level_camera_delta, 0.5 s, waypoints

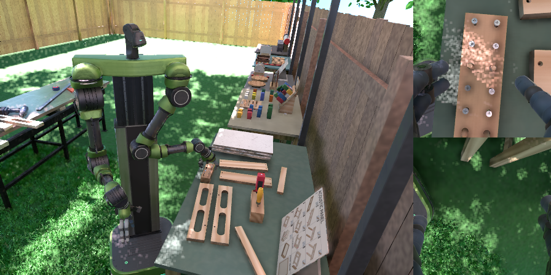R -323 1062 993, 19 94 -29, 1 -29 -96, 126, tips 0 -75 146, 12 74 147, -12 74 147. L 72 1016 1542, 5 90 43, 98 5 -22, 76, tips 0 48 146, 12 -46 147, -12 -46 147. Base. Camera 1867, 3 46 89, 100 -6 0

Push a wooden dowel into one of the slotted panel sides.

R500500500500500500500 L501488484489505509482t500488500i500512500m500512500 B500500500
